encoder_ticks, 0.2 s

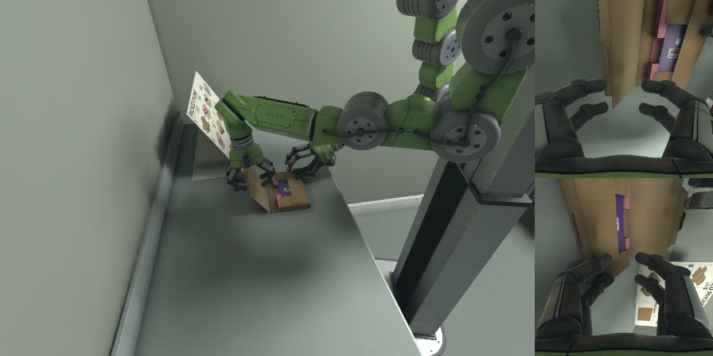R joints -33 -34 2 121 -13 -44 41, 409 -63 57, 80 21 -57, 54 16 82, 32, tips 18 -24 146, 18 24 147, -18 24 146, -18 -24 147. L joints -14 0 74 20 47 -124 74, 516 76 95, -11 -4 -99, -95 -28 12, 43, tips 18 29 130, 18 -30 129, -18 -30 131, -18 30 130. Torso joints 814. Base. Camera 346 709 643, 15 -76 -63, -99 -15 -5
1675,1664,2067,3430,1896,1547,2514,32,18,-24,146,18,24,147,-18,24,146,-18,-24,147,1894,2047,2887,2280,2580,638,2886,43,18,29,130,18,-30,129,-18,-30,131,-18,30,130,814,0,0,2048

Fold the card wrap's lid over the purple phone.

1683,1672,2056,3407,1883,1584,2516,34,18,-25,147,18,24,147,-18,24,147,-18,-51,148,1875,1975,2991,2257,2685,524,2984,35,18,25,129,18,-25,129,-18,-24,129,-18,24,128,816,0,0,2048
